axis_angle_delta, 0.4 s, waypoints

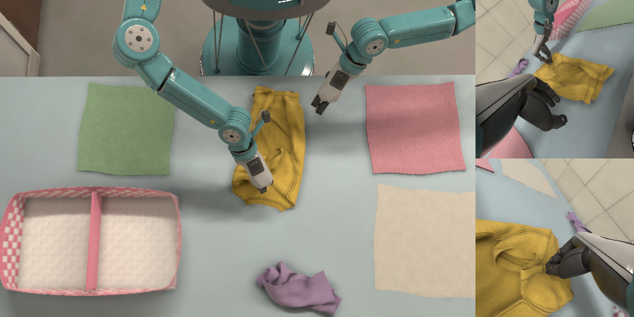R 612 -16 798, 0 0 -100, 88 48 0, 0, tips 15 40 125, 21 47 124, 5 50 126. L 399 144 855, -11 -8 -99, -89 46 6, 29, tips 15 -24 124, 21 -69 125, 4 -69 125. Base. Camera 856 -67 2042, -23 -1 -97, -1 100 0

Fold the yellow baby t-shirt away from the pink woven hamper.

right position: 0.0 0.4 1.7; thumb: 0.4 3.4 -1.7; index: -0.3 -2.0 -1.1; middle: 0.0 -1.2 -0.6
left position: 0.0 0.0 0.0; gripper: 3.0; thumb: 0.0 0.0 0.0; index: 0.0 0.0 0.0; middle: 0.0 0.0 0.0
base: 0.0 0.0 0.0
